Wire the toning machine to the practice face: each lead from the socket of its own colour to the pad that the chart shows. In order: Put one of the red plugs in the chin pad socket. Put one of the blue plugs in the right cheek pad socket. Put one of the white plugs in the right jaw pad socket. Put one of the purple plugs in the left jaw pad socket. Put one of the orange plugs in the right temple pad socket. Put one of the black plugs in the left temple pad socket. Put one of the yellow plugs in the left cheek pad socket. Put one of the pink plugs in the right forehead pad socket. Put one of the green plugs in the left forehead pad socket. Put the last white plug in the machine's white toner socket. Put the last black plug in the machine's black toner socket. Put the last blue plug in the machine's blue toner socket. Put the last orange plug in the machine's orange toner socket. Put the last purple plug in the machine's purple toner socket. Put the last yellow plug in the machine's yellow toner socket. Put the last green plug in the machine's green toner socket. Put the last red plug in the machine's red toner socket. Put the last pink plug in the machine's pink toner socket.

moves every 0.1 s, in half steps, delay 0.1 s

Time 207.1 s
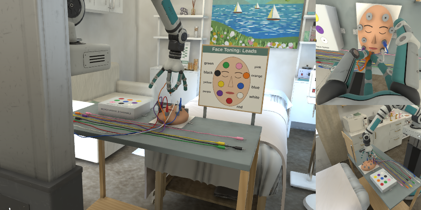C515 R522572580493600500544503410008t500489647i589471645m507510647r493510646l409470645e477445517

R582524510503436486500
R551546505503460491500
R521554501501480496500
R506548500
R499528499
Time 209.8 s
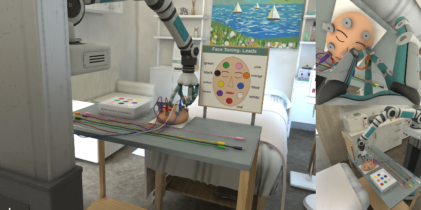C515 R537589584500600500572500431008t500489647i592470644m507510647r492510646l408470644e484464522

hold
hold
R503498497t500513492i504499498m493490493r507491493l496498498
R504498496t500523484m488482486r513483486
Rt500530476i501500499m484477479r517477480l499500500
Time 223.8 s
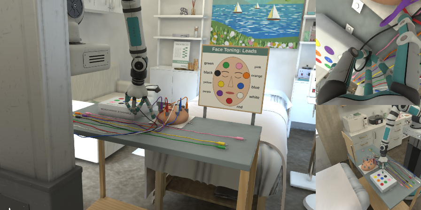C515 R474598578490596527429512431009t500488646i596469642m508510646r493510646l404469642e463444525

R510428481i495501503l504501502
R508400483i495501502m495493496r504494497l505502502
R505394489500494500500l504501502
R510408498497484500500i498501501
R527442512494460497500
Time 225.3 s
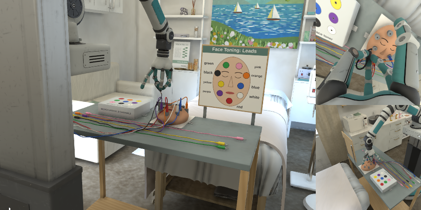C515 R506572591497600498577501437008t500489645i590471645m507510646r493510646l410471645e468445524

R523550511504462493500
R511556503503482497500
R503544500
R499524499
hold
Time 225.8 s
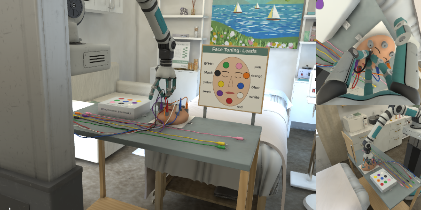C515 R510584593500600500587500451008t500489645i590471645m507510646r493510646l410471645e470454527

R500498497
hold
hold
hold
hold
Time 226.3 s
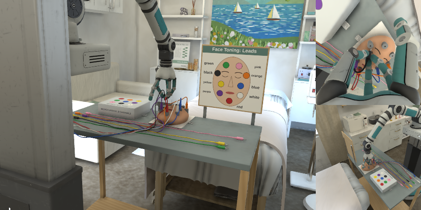C515 R510584593500600500587500451008t500489645i590471645m507510646r493510646l410471645e470454527

R499508499
R497516500t500507497i499500500m496495497r503495497l501501501
R496518499t500506497m497495497r503496497
R499512499m497496497
R500510497t500505497
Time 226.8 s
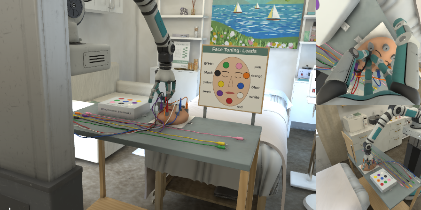C515 R509587594500600500587500451008t500489646i589471645m507510646r493510646l411471645e471456528

R501508499i501500500r502496498
R501504501l499499499
R504500504i502500499r502497498l498499499
R506498508m498496498
R507500507i502499499l498499499
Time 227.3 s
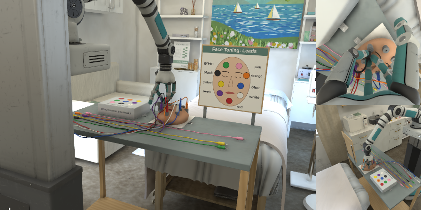C515 R510589595500600500587500451008t500489646i591471644m507510646r493510646l409470645e471458529

Rt500504498
R501500499l498500499
Ri501500500m497497498
hold
hold
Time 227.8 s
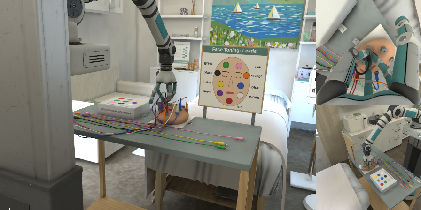C515 R510589596500600500587500451008t500489646i593470644m507511646r493510646l408470644e471459529

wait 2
R500498497t500511493i503499498m494491494r507492494l496498498
Rt500521485m488484487r512485488
Rt500528478i501500499m484478480r516479481l499499499
Ri497501501l502501501
R500506497i496501502l504501502
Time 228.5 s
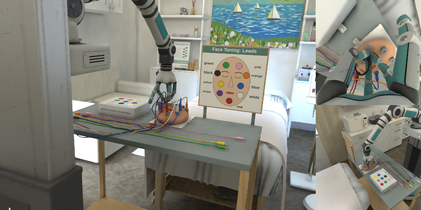C515 R510589596500600500587500451006t500491644i594470643m507510645r494510645l406469643e471459529

R501514496i496501502l504501502
R500522494l504501502
R497526494
R497528494
R497534492
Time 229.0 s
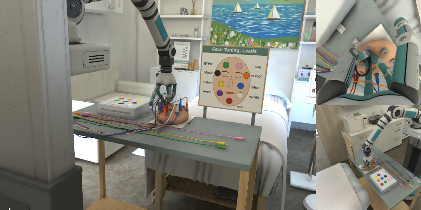C515 R510591596500600500587500451006t500491644i590471644m507510645r494510645l410470645e472461530

hold
R498526490
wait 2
R498518493
R500512494
R500504494
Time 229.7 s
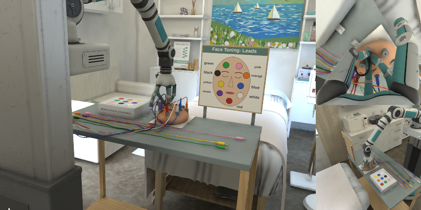C515 R510592596500600500587500451006t500491644i590471645m507510645r494510645l410471645e472462530

R500498497t500520485m488483487r511483487
R500498497t500507495m496494496r504494496
Rt500499500m500500499r501500500
Rm500501500r500501500
hold
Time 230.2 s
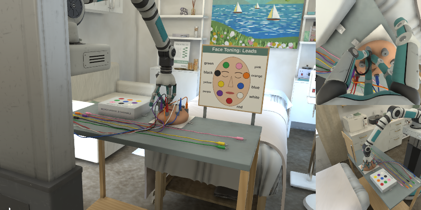C515 R510592596500600500587500451009t500489645i590471645m508511646r493511645l410471645e472461530

Rt500500499m500500499r500501499
Rt500498499m501502499r499502499
Rt500498499r498502499
Rt500498500m501502500
Rt500498501i506498497r499501501l493498497
Rt500497502i513496493m501501501r499501502l487496492
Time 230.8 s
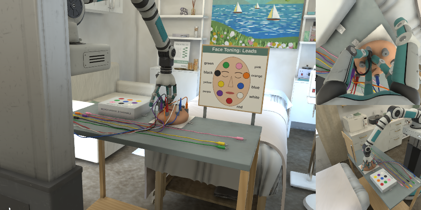C515 R510592596500600500587500451016t500486645i593470643m509513645r491514645l406469643e472461530

Rt500496502i513496492m501501502r498501502l487496492
Ri513496491m501501501r498501501l489496492
Rt500498501i511496491l489497491
Ri508497493m501501500l492497493
R500494497t500499500i505498496l494498495
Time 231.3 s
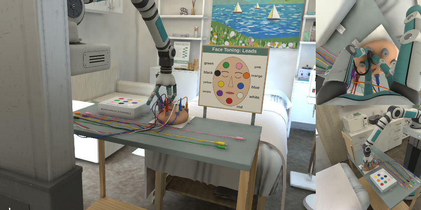C515 R510592596500600500587500451020t500482647i610464632m511515646r489515646l390464632e472461530

R500476497
R501454496
R504428490500504500500
R512418479500512500500
R530440448500530500500
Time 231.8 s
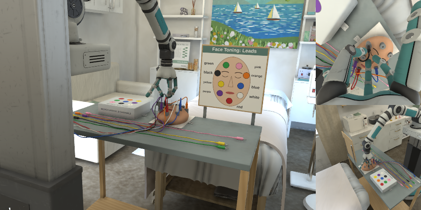C515 R512576592500600500584500445022t500481646i613463629m511515647r489515646l387463629e470451526

R546472417500550500500
R559492396500564500500
R564498387500570500500
R567502384500570500500
R564504384500568500500
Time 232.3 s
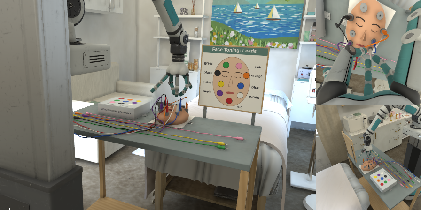C515 R529575564500600501537501407022t500481646i613463629m511515647r489515646l387463629e478440512

R564512384499564501500
R564522387499560501500
R563532388499554499500
R562540390499550499500
R559550393500544500500
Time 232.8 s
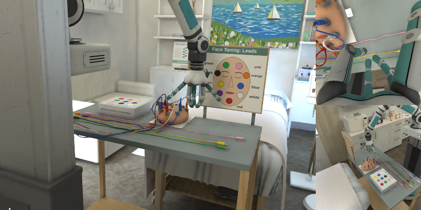C515 R544582536500600500489500401022t500481646i613463629m511515647r489515646l387463629e491441499

R557556397500538500500
R555560403499532499500
R549560409499528499500
R537546430499522499500
R523528456499514499500
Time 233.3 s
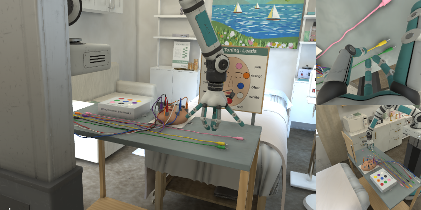C515 R559599511499600500459500409022t500481646i612463629m511515647r489515646l387463629e504453488

R508512480
R500502494
hold
hold
hold
hold
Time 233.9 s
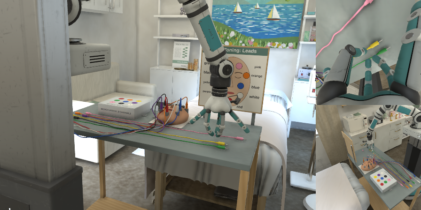C515 R560600509500600500458500409022t500481646i612463629m511515647r489515646l387463629e505454487

hold
R496498501
hold
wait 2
R511508491
R524520487
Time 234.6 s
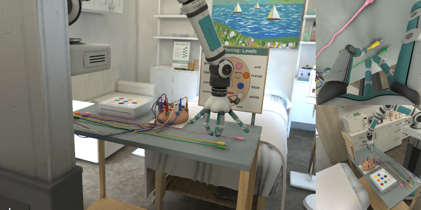C515 R560600510500600500458500409022t500481646i612463629m511515647r489515646l387463629e505455487

R522532485
R514538491
R507532496
R501518499
R499506499
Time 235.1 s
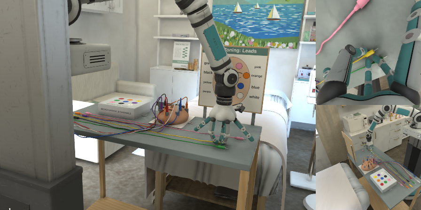C515 R565609507499600500458499409022t500481646i612463629m511515647r489515646l387463629e509464486

hold
Rt500501500m499499500r501499500
R497500500t500504500m498496500r503497500
hold
Rt500504500m497496500r503496500
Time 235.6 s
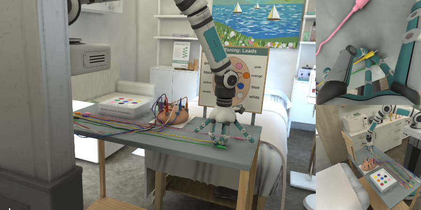C515 R565609507500600500458500409016t500484646i612463629m510513646r491513646l387463629e509464487

Rt500504500m497496500r503496500
Rt500504500r503496500
Rt500501499m499499499r501499499
Rt500504497i498501501m498497497r502497497l501501501
Rt500506496i495502505m496495496r503495496l505502504
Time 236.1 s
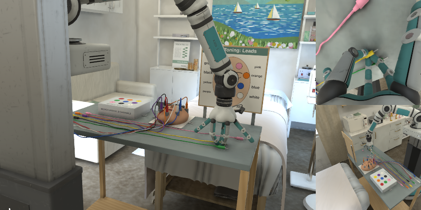C515 R565609507500600500458500409011t500486646i612463630m508511646r493511646l388463630e509464487

Ri494502505m497496497l507502506
Ri494502505l506502505
Ri492503506l506502505
Ri496501503l506502505
R497496497t500507496m497495497r503495497l506502504
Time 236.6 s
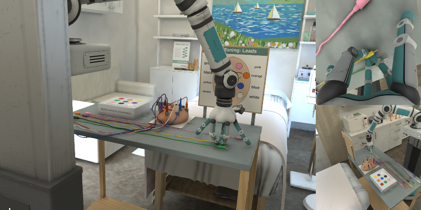C515 R565609507500600500458500409009t500487646i599468641m508510646r493510646l397466637e509464487

R497480497t500508496m496494497r504494497l506502504
R496456501501502499500i502500499r504494496l503501502
R482428513503502500500i501500499m496494496l505501503
R462412525504502504500t500508495r504493496l504501502
R440410542507504507500
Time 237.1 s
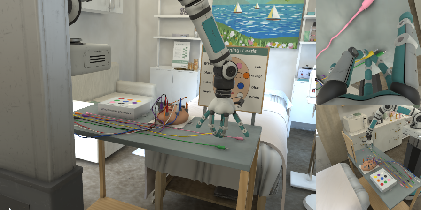C515 R559593511498600503456502410009t500487646i599468640m507510646r493510646l405469643e504452486

R423416557509506508500i497501501l502501501
R415424562509506508500i496501502l503501501
R409432565509508508500i495502503
R405444570510510507500i494502503l503501501
R402454573510510507500l503501501
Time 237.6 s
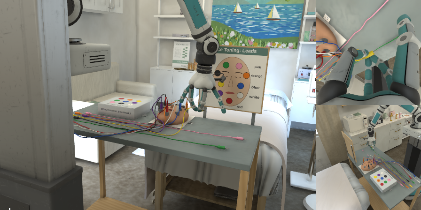C515 R538576527493599510450506413008t500487646i593470643m507510646r493510646l409470644e489433491

R398466574509510508500
R397478576507512507500i498501501
R397488576509514505500
R397494576509514505500
R397498576507514504500
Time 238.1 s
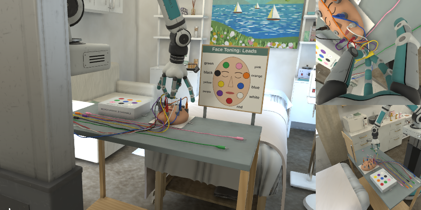C515 R508571551490598519439509421008t500487646i590471645m507510646r493510646l411471645e475425499

R395498577507514504500
R395498577507514504500
R398502574507512504500
R408518567507512504500
R422538555506510503500
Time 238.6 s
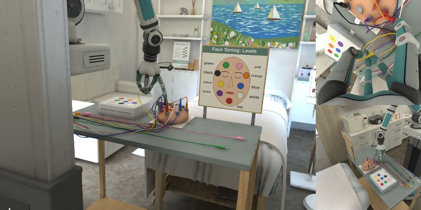C515 R483573569490596525430511429008t500487646i590471645m507510646r493510646l411471645e461425509

R448560539
R472574520
R487568510
R493550504
R497524500
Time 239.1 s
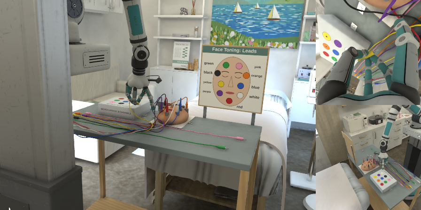C515 R474590576490596526429511431008t500487646i590471645m507510646r493510646l411471645e461437521

R499506499
hold
hold
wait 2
R503498497
R504498496
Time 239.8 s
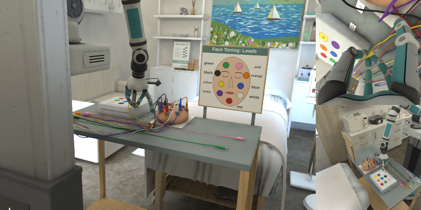C515 R474591576490596526429512431008t500487646i590471645m507510646r493510646l411471645e462438522

R503498497501502501500
hold
hold
R499510499
R496522501t500506497i499500500m497495497r503495497
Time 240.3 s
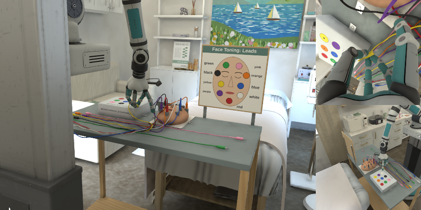C515 R474591576490596527428512431008t500487646i590471645m507510646r493510646l411471645e462438522

R496524504m497496498r503496498
R497520503t500505498m497497498
R499516501t500505498i502499499r502497498l498500500
R497518503i503499499m497497498l497499499
R496518504t500505497i504499498m498497498l497499499
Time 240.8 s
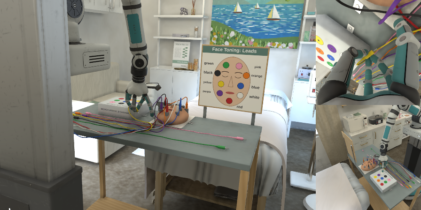C515 R474597578490596527428512431009t500486646i590471644m507510646r493509646l409471644e463443525

R497514503i504499498r501498499l497499498
R499508499t500504498i503499498l497499498
Ri503499499l497499498
Ri502499499l497499499
Ri502499499l498499499
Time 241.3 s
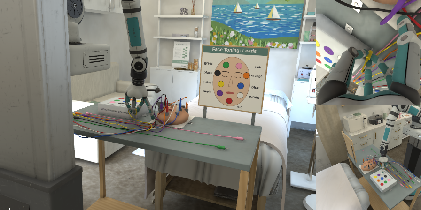C515 R474599578490596527428512431009t500487646i595469642m508510646r493509646l404469642e463445526

R501496499t500505498m497496498r502497498l498499499
R504482493t500508495i499500500m495494496r504494496l501500501
R507464484t500508495i497501502m495493496l504501502
R508432480t500508495i495501502
R508404480500498500500i496501502m495493496
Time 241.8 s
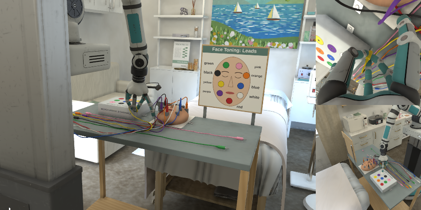C515 R475591576490596527428512431008t500488645i593470643m508510646r493509646l407469643e462438522

R507394487500494500500i496501502l503501501
R510404496499488499500l503501501
R523438502494466497500
R540472508490440496500
R551492510490422493500
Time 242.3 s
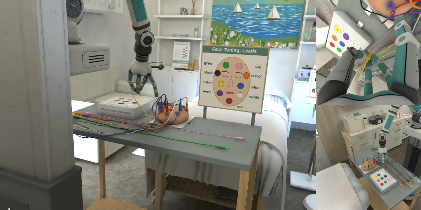C515 R481571576485597518456510411008t500488645i589471645m508510646r493509646l411471645e460427512

R557496510490412490500
R557498510493410487500
R557498510494408486500
R557498510497408486500
R557498510500410486500
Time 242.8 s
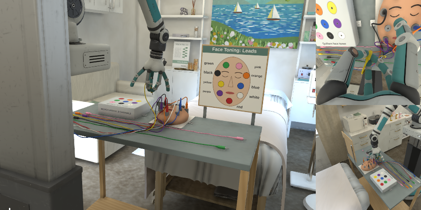C515 R495571578488599502532505405008t500488645i589471645m508510646r493509646l411471645e466435517

R557498510501410484500
R554502510504414484500
R541520506505430489500
R530536504504450493500
R516544501501474496500
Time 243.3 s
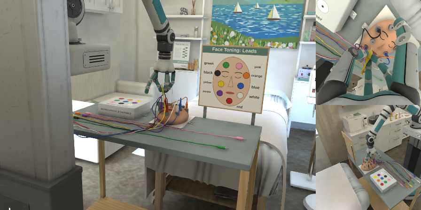C515 R508576581499600500586501448008t500488645i589471645m507510646r493509646l411471645e470441520

R506540500
R499524499
hold
hold
hold
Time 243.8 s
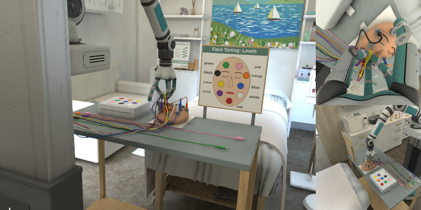C515 R509582581500600500587500451008t500488645i589471645m507510646r493509646l411471645e471445522

R500510494
R498520493t500506497m496494496r504495497
R498522493m496495497r503496498
R499518496t500505498
R500512497m497496497
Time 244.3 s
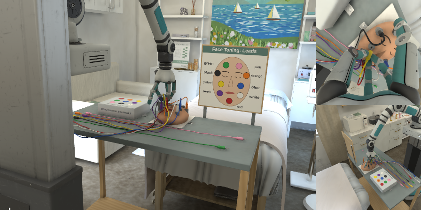C515 R509586580500600500587500451008t500488646i589471645m508510646r493509646l411471645e472448523

R500508500
R501502504t500505497i501500500l499500500
R504498507i501500499m497496498r502497498
R506498508i501500499l498500500
R504500510t500504498i502500499l499500499
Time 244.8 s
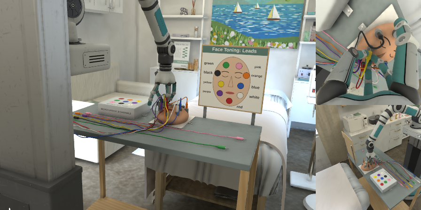C515 R510587582500600500587500451008t500488645i590471644m507511647r493509646l409470644e472449524

R504500507i502499499l499500499
R501500501m498495497
Rl498499499
hold
hold
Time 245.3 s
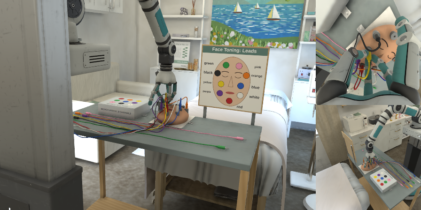C515 R510587583500600500587500451008t500488646i592470644m508511646r493508646l407470643e472450524

hold
hold
R500504497t500507496i502499499m495493496r505496497l498500499
R500508497t500512493i502500499m493489493r508492494l499500500
R500510497t500513492i499501500m492489492l501501501
R500510497i498501501m493488492l503501502
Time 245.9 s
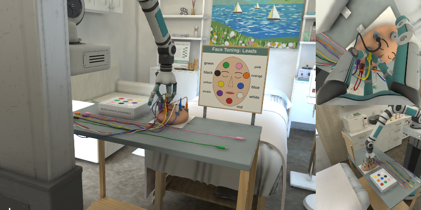C515 R510588583500600500587500451006t500489645i593470643m508510646r494508645l406470643e472451525

R500506497i497501502l504501502
hold
hold
R500498497
hold
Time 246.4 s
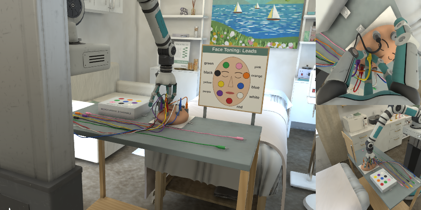C515 R510589583500600500587500451006t500489645i590471645m508510646r494508645l410471645e472451525

hold
hold
R500498497
hold
hold
hold
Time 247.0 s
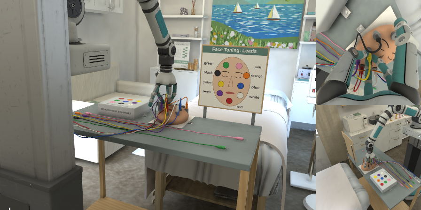C515 R510588583500600500587500451008t500488646i590471645m508511647r494509646l410471645e472451525

Rt500509495m495492495r505495496l501500500
Rt500503499m498498499r501498499l501500500
Rt500499500m500501500r500501500l499500500
Rr500501500l499500500
Rt500499499m500500499r500501499
Rm501500499r499501499
Rt500499500m501501500
Rt500499500m501501500r499501500
Rt500499500
R500498500
R500496500t500499501i511496494r499502501l489496494
R500492500t500498501i513496492r498503501l487496492
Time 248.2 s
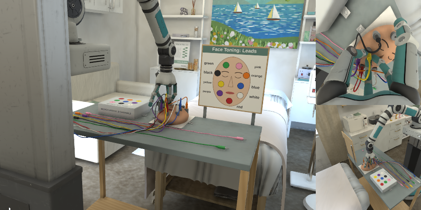C515 R510588583500600500587500451014t500485646i595469642m510513646r492511645l404469642e472451525

R500490500i516495489m500501500l487496492
Ri512496491r499502501l490497492
Ri510497492r499501501l491497492
Ri506498495l496499496
Rl497499497
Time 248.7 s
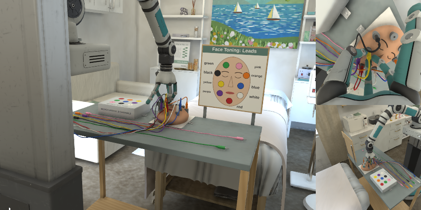C515 R510587584500600500587500451017t500484646i612464630m510513646r490514647l394466635e472451524

Rt500501501i502499498m499499501r501498500l494498494
Rt500504501m498497501r503496500
Rm497496500r503496500
Rt500506500m496495500r503495500
Rt500506499m496495499r503495499l495498495
Rt500504498m498497498r502497498
